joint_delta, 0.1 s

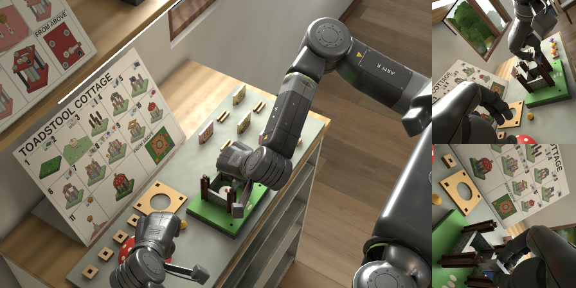R joints 108 1 -105 105 69 -103 95, 410 9 1005, 0 -44 -90, 100 -3 2, 2, tips 15 38 125, 24 55 126, 6 56 125, -10 42 58, -22 42 52. L joints 86 78 -82 109 127 -49 -48, 430 255 1042, 13 -28 -95, -40 86 -31, 21, tips 15 -29 125, 24 -65 126, 7 -65 125, -10 -40 66, -22 -39 60. Torso joints 310. Base. Camera 41 686 2014, 35 -55 -76, -84 -54 0

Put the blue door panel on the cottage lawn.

R482495486498483507511498t502510497i499495498m500496498r500500500l500500500 L500500500500500500500499i500501500r500499499l501500500 B500500500
